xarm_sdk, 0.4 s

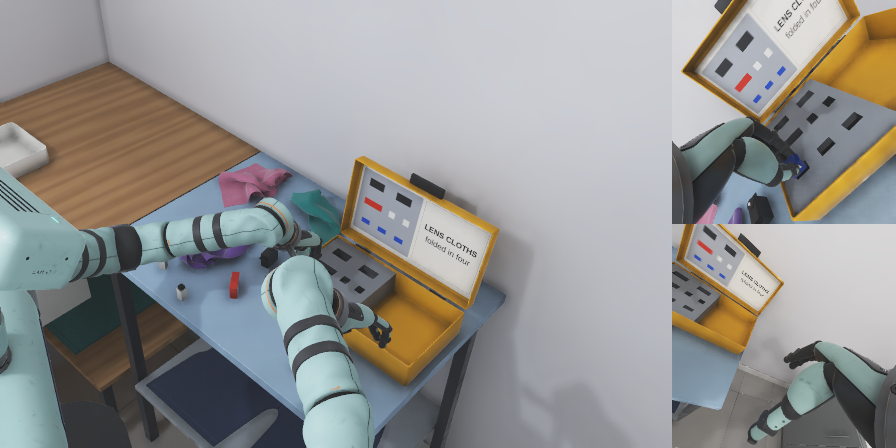R 515 -59 1083, 0 0 -100, 100 0 0, 81, tips 13 -10 103, 18 89 104, 3 90 105. L 612 302 889, 0 0 -100, -92 -39 0, 7, tips 13 -30 104, 17 -49 105, 3 -50 105. Base. Camera 159 -637 1910, 36 66 -65, 90 -44 6
right.set_servo_cartesian([515.4, -58.5, 1083.5, -179.9, 0.1, 90.0])
right.set_gripper_position(850)
right.move_thumb(12.6, -10.3, 103.3)
right.move_index(17.8, 89.0, 104.3)
right.move_middle(3.4, 89.6, 105.3)
left.set_servo_cartesian([612.0, 301.6, 889.3, -179.8, -0.2, -67.0])
left.set_gripper_position(71)
left.move_thumb(12.8, -30.0, 104.3)
left.move_index(17.1, -49.0, 105.4)
left.move_middle(3.2, -49.6, 104.8)
base.move(0.0, 0.0, 0.0)

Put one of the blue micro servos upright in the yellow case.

right.set_servo_cartesian([515.5, -58.6, 1083.4, -179.9, 0.0, 90.0])
left.set_servo_cartesian([612.8, 302.4, 886.0, -177.8, -0.6, -67.0])
left.set_gripper_position(0)
left.move_thumb(15.0, -49.3, 96.6)
left.move_index(16.7, -36.4, 100.4)
left.move_middle(3.5, -44.3, 102.3)
